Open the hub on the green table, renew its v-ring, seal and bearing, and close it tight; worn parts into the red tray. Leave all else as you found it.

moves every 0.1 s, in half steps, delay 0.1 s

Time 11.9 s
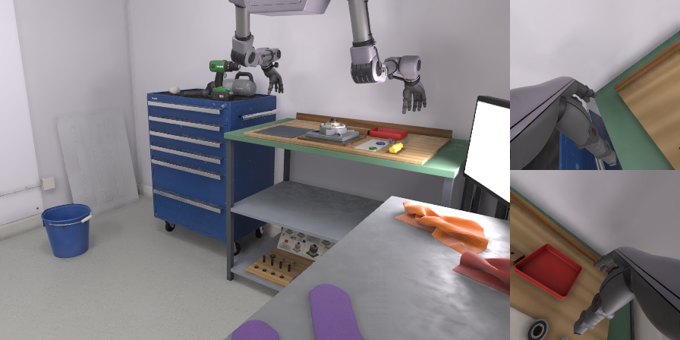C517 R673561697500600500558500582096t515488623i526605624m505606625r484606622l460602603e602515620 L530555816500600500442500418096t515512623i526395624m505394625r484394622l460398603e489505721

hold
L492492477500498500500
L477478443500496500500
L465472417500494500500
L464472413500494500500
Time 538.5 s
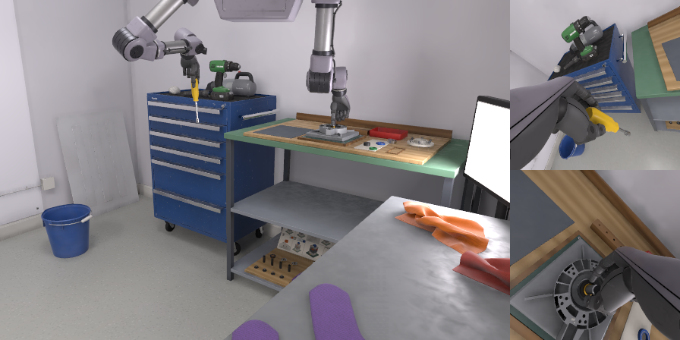C517 R594580708484594470544534583013t515527624i522566625m505543574r489540566l473538560e562525626 L434538716500600500497500400020t515472624i522437625m505438625r488457556l472460550e392497620

Rt501506499i500494499
Ri500492499m500500498r500500498l500500499
Rt501506498i499491498m500500497l500500498
Rt501509498i499491498m500500497r500500497l500500498
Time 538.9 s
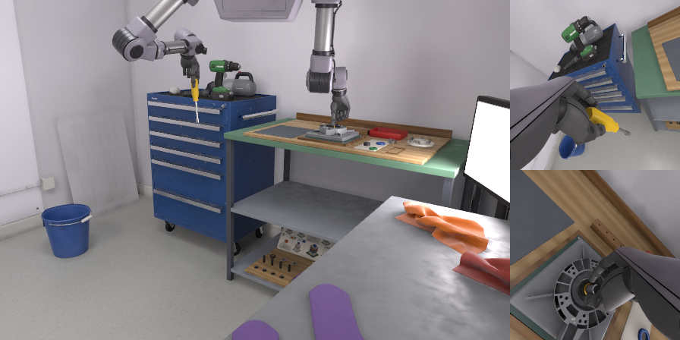C517 R594580707484594470544534583010t515529624i522565625m505543574r489540566l473538559e562525626 L434538716500600500497500400020t515472624i522437625m505438625r488457556l472460550e392497620

Rt501510497i499491497m500500498l500500498
Rt501511497i499491497m500500498r500501498l500500498 Li498524489m500515492
Rt501512497i499490497
Rt501513497i499489497
Rt502514496i499488496m500500499r500500499
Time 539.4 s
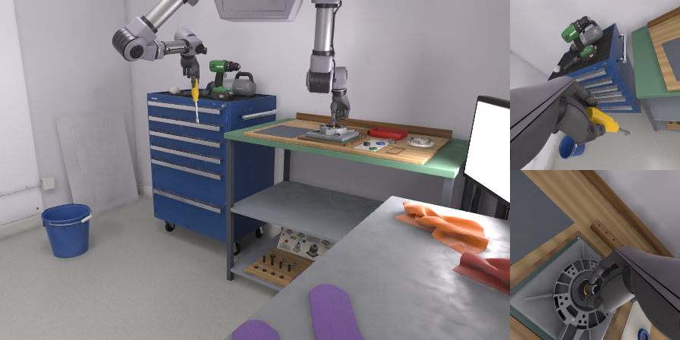C517 R594580708484594470544533583009t515529624i522562625m505543570r489541562l473538556e562525626 L434538716500600500497500400020t515473624i522437625m505438625r488457556l472460550e392497620

R500500498t502515496i499487496l500500499
Rt502516495i499486495m500500499r500500499
R500498498t502517495i499485495
Rt502518495i499483494m500501499r500500499
R500494500t502519494i498482493l500501499
R500492500i498480492m500500499
R500488500t502519493i498479491m500500499r500501499
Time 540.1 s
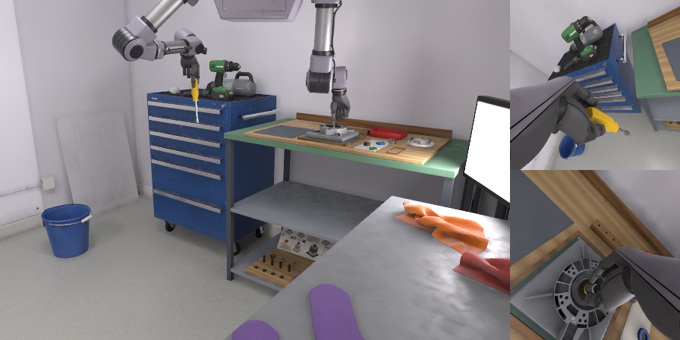C517 R594579707485594471544533584008t515531624i522563625m505544568r488541560l473539554e562525625 L434538716500600500497500400020t515473624i522437625m505438625r488457556l472460550e392497620

R500486502t503520493i498477490
R502484502t503523492i498476490m500500499
R502486502t504523491r500500499l500500499
R502486504t504524490i498476489m500500499
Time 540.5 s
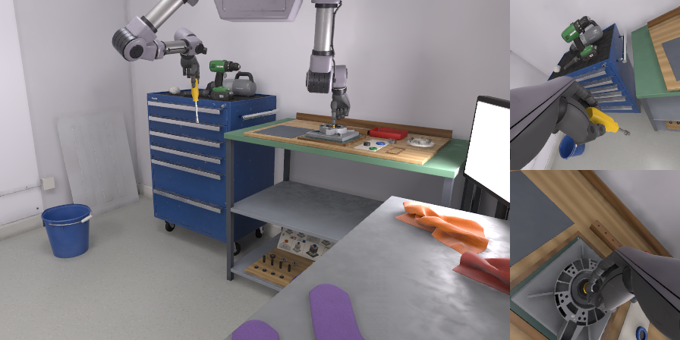C517 R594578707484594470544534583003t513534623i522561625m505544567r488542559l473539554e562525625 L434538716500600500497500400020t515473624i522437625m505438625r488457556l472460550e392497620

Rt505524490i498473487
Rt506525490i498471486m500500499
Rt506526489i498470485r500500499
Rt504521492i498478490
Rt501507498i499492498r500501500
R502492504t501500500i500501500r500500501
Rt501499500
